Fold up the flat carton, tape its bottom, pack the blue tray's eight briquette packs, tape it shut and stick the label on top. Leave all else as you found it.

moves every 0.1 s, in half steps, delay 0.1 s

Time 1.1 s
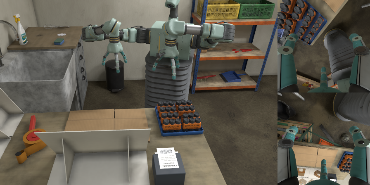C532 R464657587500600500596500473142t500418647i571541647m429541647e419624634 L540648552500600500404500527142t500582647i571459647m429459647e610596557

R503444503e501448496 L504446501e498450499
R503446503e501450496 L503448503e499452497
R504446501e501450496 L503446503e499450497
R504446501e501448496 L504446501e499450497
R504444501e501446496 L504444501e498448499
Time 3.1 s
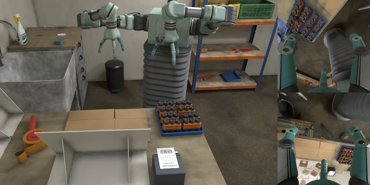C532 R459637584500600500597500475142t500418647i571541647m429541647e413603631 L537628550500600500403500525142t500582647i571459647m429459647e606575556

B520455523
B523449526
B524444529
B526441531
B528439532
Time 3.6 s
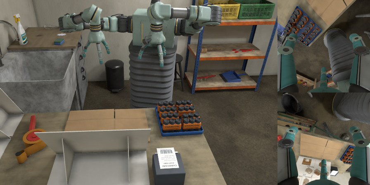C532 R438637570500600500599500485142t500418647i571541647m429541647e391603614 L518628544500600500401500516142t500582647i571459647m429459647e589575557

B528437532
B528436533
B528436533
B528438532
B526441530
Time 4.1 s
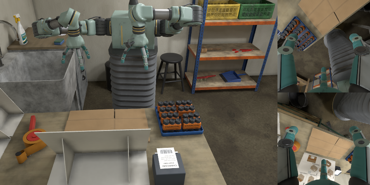C532 R414637550500600500600500496142t500418647i571541647m429541647e362603589 L497628534500600500400500504142t500582647i571459647m429459647e566575555

B524446528
B521451526
B519456523
B516463519
B513471515
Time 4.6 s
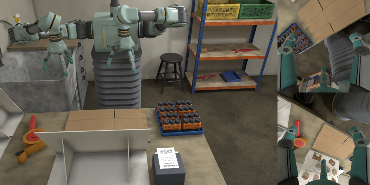C532 R397637533500600500600500506142t500418647i571541647m429541647e341603564 L481628524500600500400500494142t500582647i571459647m429459647e548575552

B509478511
B506486507
hold
hold
hold
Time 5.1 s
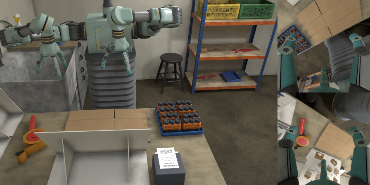C532 R392637527500600500600500509142t500418647i571541647m429541647e334603555 L476628520500600500400500491142t500582647i571459647m429459647e541575550

hold
hold
hold
hold
hold
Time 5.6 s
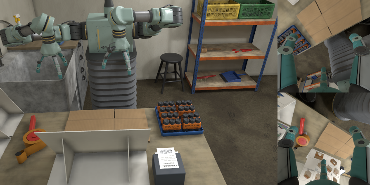C532 R392637527500600500600500509142t500418647i571541647m429541647e334603555 L476628521500600500400500491142t500582647i571459647m429459647e540575550

hold
R505496504500498500500t500501500i499500500m501500500 L505498504t500499500i499500500m501500500
R504500499497484501500t500509500i492496500m508496500 L508502502499500502500t500491500i492505500m508505500
R504506493497466503500t500512500i490494500m510494500 L513510500499500504500t500488500i490506500m510506500
R508512488494442505500t500511500i491494500m509494500 L524518497500500506500t500489500i490506500m510506500
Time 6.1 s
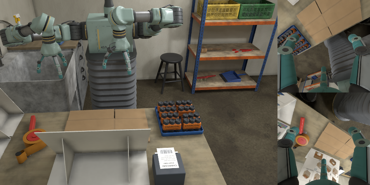C532 R392637527500600500599500513136t500424647i566538647m434538647e334603555 L477628521500600500400500491136t500576647i566462647m434462647e540575550

R512514483494422505500t500508499i491495499m509495499 L533524496500500508500t500492500i491505500m509505500
R514516481494408506500t500506500i491495500m509495500 L539528495499500510500t500494500i490506500m510506500
R515518479492402506500t500505500i491495500m509495500 L541530496499500510500t500495500i490505500m510505500
R513518479492400506500t500506500i490494500m510494500 L541530496499500510500t500495500i490505500m510505500
R511518478492398506500t500507500i491495500m509495500 L539530495499500510500t500493500i492505500m508505500
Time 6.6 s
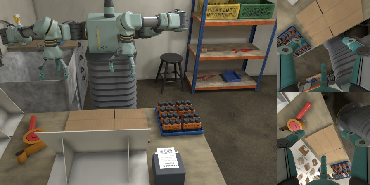C532 R394641522498600495576505565106t500436647i551530647m449530647e335602554 L483634519494600500401494491104t500564647i551471647m449471647e548581551

R511518478491398508500t500508500i496498500m504498500 L539530495499500510500t500492500i496502500m504502500
R511518478491400508500t500508500i497498500m503498500 L539530495499500510500t500492500i497502500m503502500
R513518479492400506500t500498500 L539530495499500510500t500502500
R511518478492400504500t500504500i487492498m513492498 L539530495499500510500t500495500i487508499m513508499
R511520478491400501500t500501500i499499500m501499500 L539530495499500510500t500499500i499501500m501501500
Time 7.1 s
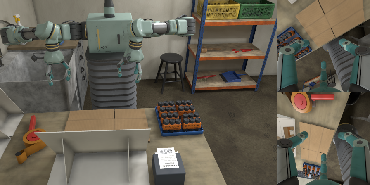C532 R397645517499599488515512598089t500444647i544525647m456525647e335601554 L491640518487599499401487491089t500556647i544474647m456474647e558588554

R509520478492400498500t500505500i502501500m498501500 L539530495499500510500t500495500
R509520478491398495500t500503500 L539530495499500510500
R509518478492398493500 L539530495499500510500
R509518478492400491500 L539530495499500510500
R510520476494400492500 L539530495497500510500
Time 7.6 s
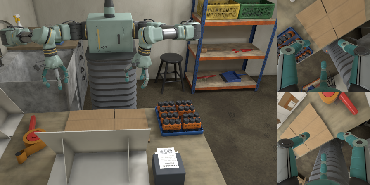C532 R399650512511599487447517583084t500449647i543525646m457525646e333604556 L498647516479598499403479491084t500551647i543475647m457475647e566595558

R510520476494400492500 L539530495499500510500
R510520476492398491500 L540530493499500510500
R512518476492398491500 L540530493499500510500
R510518476492402491500 L537528495499500510500
R508514480494416494500 L532524497
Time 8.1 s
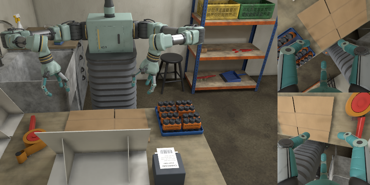C532 R401654507524597495407524528084t500449647i543525646m457525646e333606555 L506653514473596498404472492084t500551647i543475647m457475647e573602563

R507512483495434494500 L526518498498500506500
R505506491497458497500 L515512500
hold
hold
hold
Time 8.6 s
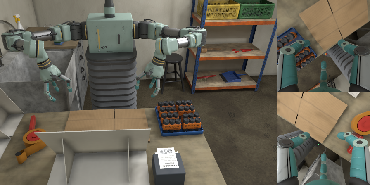C532 R402657504527596503404527492084t500449647i543525646m457525646e336607552 L510657514469595497405469492084t500551647i543475647m457475647e577605566

hold
hold
hold
R501496504 L501496503
L501494504
R501494504
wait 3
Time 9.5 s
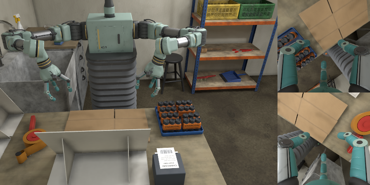C532 R402656504527596503404527492084t500449647i543525646m457525646e336607552 L510656514470595497405469492084t500551647i543475647m457475647e577605566

R502520501 L500520500
R503544499 L501544496
R501584496 L502584492
R502612494 L502612488
R502636492500502500500 L502634486
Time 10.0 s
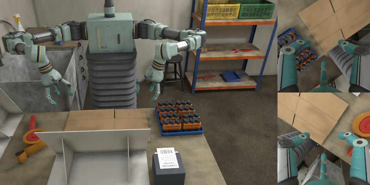C532 R402665504527596503404527492084t500449647i543525646m457525646e336610552 L510665513469595497405469492084t500551647i543475647m457475647e577609566

R502642492 L502640488
R502634492498502499500 L503634490500502500500
R501620496 L502622494
R501602498 L501602496
R499584502 L500582500
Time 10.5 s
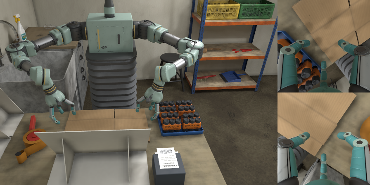C532 R403692502527596502404527493085t500449647i543525646m457525646e338624551 L510692510469595498405469493084t500551647i543475647m457475647e575623564

R499562502 L500560500
R499542502 L499542502
R499524502 L499524502
hold
R501502503
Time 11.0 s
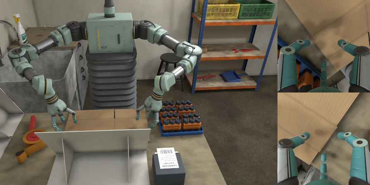C532 R403704502527596502404527493085t500449647i543525646m457525646e339630551 L510703510469595498405469493084t500551647i543475647m457475647e573630563

hold
L501498504
hold
L501500503
R501500503
R499502502 L499504502
R499504502 L499504502
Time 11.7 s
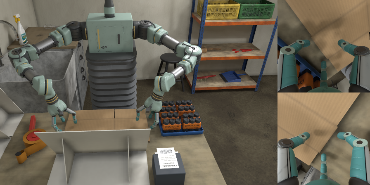C532 R403704502527596502404527493085t500449647i543525646m457525646e339631551 L510704510469595498405469493084t500551647i543475647m457475647e573631564

R499506502 L499506502
R501506503 L501506503
R501506503 L501506503
R499506502 L501508503
R499496502 L499498502i501499500m499499500
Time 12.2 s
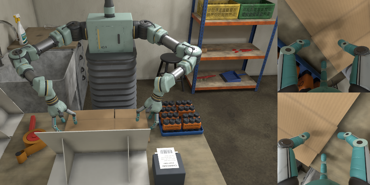C532 R403705502527596502404527493085t500449647i543525646m457525646e340632550 L510705510470595498405469493084t500551647i543476647m457476647e573631563

hold
hold
Li501498500
Rm500501500 Lm499499500
Li502499500
R503498503 Li502499500m499499500
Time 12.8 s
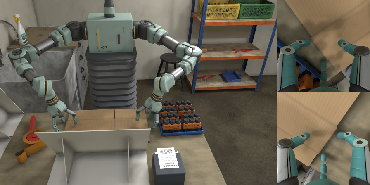C532 R403705501527596502404527493085t500449647i544525646m457525646e340632551 L510705510470595498405470493085t500551647i543475647m456475647e573631563

R505498504 L497500503
R511500505 L493500502
R517500505 L485500502
R524500505 L477502501499500502500
R526498504m499499500 L472502502
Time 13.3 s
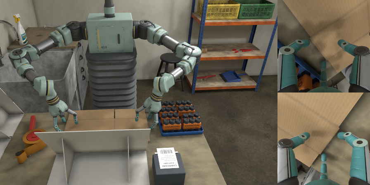C532 R404705502527596502404527493085t500449647i544525646m457526646e340632550 L509705510470595498405470493087t500551647i544474646m456474647e572631563

R524498503 L475500501
R518498503501500498500
R511494504500500494500m500497501 L487496502500500506500i500503500
R508486502501500490500m500495501 L491490503501500511500m501504500
R506480502500500485500i500495501 L493482502499502516500i499506501m501505501
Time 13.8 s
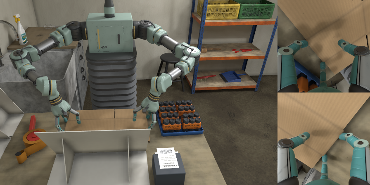C532 R407705502528596502404528493088t500449647i544529646m456530646e342632549 L506704509469595497405469492090t500551647i545469646m455470646e571632562

R505474504502500482500m501493501 L495474503498502520500i499507501m501507500
R503470503500500479500i500493500m501492500 L497466503498502520500i497509500m502507500
R503468505500500479500m502491500 L496460505498502520500m502508500
R503468503500500479500i500492500m502490500 L497456503498502520500i496511500
R508468502500500479500i500492500m502489500 L501454503498502520500i496512500m502509500
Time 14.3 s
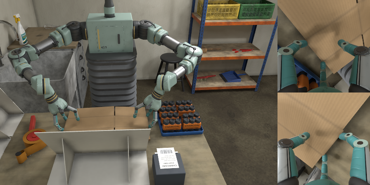C532 R407700502538592503408539494088t500450647i544529647m456530647e338632552 L507699509458591497410458492091t500551647i546469646m455471647e574632565

R514466502501500477500i500491500m501489500 L505452504498500520500i495513500m503509500
R522464503501498477500m501489500 L510448503498500520500i495514500m503509500
R534462506501498475500i500492500m501489499 L517444505497500522500i495513500
R546462506501498475500i499493500m502490499 L525440506497502522500i495513500
R560462508502500473500 L536440507497502524500i494512499
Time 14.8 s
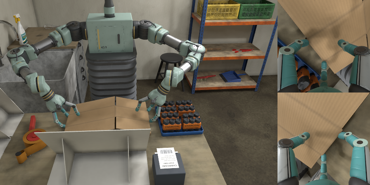C532 R410694502551586503414551493086t500450647i545525647m456525647e335632555 L510690510447585496416447492087t500551647i545473647m455476647e579631570

R573462508503500471500 L542440507497502524500m504505500
R581462508503500470500 L546442508498502527500i493511499
R589464511503498470500 L550444507498502527500m504502499
R593464510503498470500 L550444507498502527500i494508499
R597466511503498470500i498496500m502495500 L552446508497502529500
